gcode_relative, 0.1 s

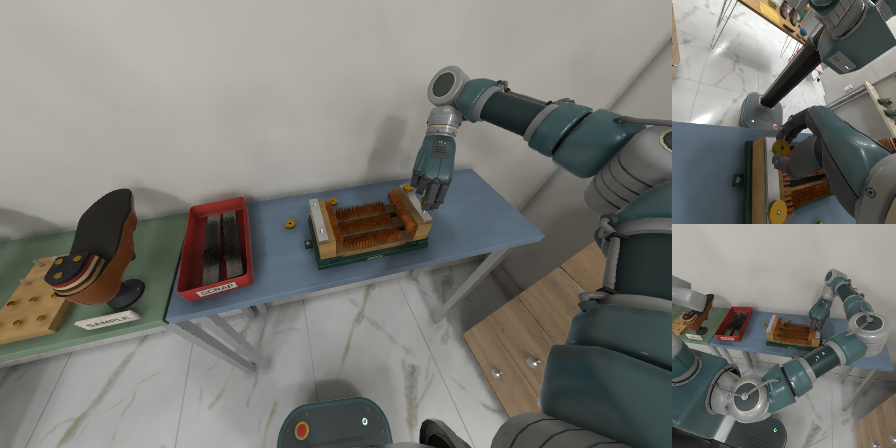R 498 -270 945, 1 0 -100, -93 37 0, 21, tips 15 29 124, 24 64 125, 6 66 125, -10 43 56, -22 42 51. Base. Camera 132 -12 1299, 66 -7 -75, -11 -99 0

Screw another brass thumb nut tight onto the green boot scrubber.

G91 G1 X0.0 Y0.0 Z0.0 A0.0 B0.0 C0.0 S6.7
M100 (thumb) 0.0 -1.9 0.7
M100 (middle) 0.1 1.3 0.9
